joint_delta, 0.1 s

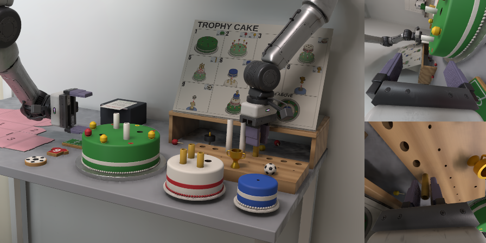R joints -20 57 -81 100 -18 -43 71, -75 -333 77, 0 0 -100, -46 89 0, 26. L joints 1 17 -42 54 101 -98 -45, 148 96 110, -64 -77 0, 0 0 -100, 94. Torso joints 647. Base. Camera -1219 235 465, 92 -29 -26, -29 -96 4

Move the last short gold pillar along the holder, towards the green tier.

R500500500500500500500495 B500500500
